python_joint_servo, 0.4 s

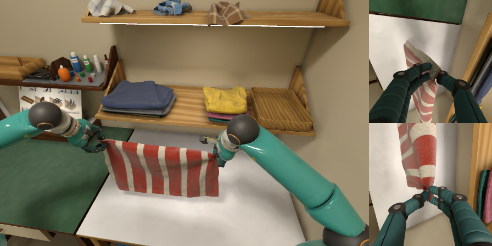R joints 120 92 -52 114 -79 91 -127, 502 -255 1129, 49 14 -86, 87 -1 50, 0, tips 0 -10 145, 12 4 146, -12 3 146. L joints 126 79 -55 115 -83 93 66, 499 172 1128, 49 -15 -86, 87 0 50, 0, tips 0 10 147, 12 -6 147, -12 -5 147. Torso joints 385. Base. Camera 38 -206 1601, 79 12 -60, 14 -99 -1
right.servo_j([2.098, 1.601, -0.912, 1.986, -1.382, 1.590, -2.214])
right.gripper.move(0.000)
right.move_thumb(0.000, -0.010, 0.145)
right.move_index(0.012, 0.004, 0.146)
right.move_middle(-0.012, 0.003, 0.146)
left.servo_j([2.197, 1.385, -0.960, 2.016, -1.443, 1.630, 1.159])
left.gripper.move(0.000)
left.move_thumb(0.000, 0.010, 0.147)
left.move_index(0.012, -0.006, 0.147)
left.move_middle(-0.012, -0.005, 0.147)
torso.move(0.385)
base.move(0.000, 0.000, 0.000)

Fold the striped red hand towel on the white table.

right.move_thumb(0.000, 0.017, 0.129)
right.move_index(0.012, -0.017, 0.134)
right.move_middle(-0.012, -0.017, 0.135)
left.servo_j([2.198, 1.385, -0.960, 2.017, -1.443, 1.630, 1.160])
left.move_thumb(0.000, -0.022, 0.127)
left.move_index(0.012, 0.017, 0.134)
left.move_middle(-0.012, 0.019, 0.133)
